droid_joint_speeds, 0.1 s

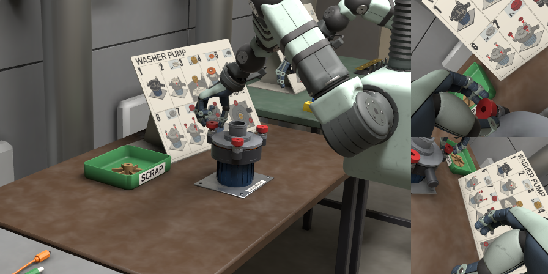R joints 154 73 59 127 70 -18 -58, 406 -266 202, -3 3 -100, 87 49 -2, 60, tips 13 3 105, 20 76 106, 5 76 105, -9 34 55. L joints 140 -1 53 105 54 -5 18, 500 6 142, -1 0 -100, -99 -11 1, 27, tips 12 -19 104, 20 -59 105, 5 -60 105, -9 -33 55. Torso joints 657. Base. Camera -330 1405 643, 49 -81 -32, -85 -53 3

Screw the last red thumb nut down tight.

[0.00, 0.03, -0.01, -0.01, 0.01, 0.00, -0.03, 0.26, 0.000, 0.000, 0.000, 0.000, 0.000, 0.000, 0.000, 0.000, 0.000, 0.000, 0.000, 0.000, -0.09, 0.84, -0.26, 0.22, -1.32, 0.12, -2.42, 0.71, 0.000, 0.000, 0.000, -0.001, 0.010, 0.000, 0.000, 0.000, 0.000, 0.000, 0.000, 0.000, 0.000, 0.000, 0.000, 0.00]
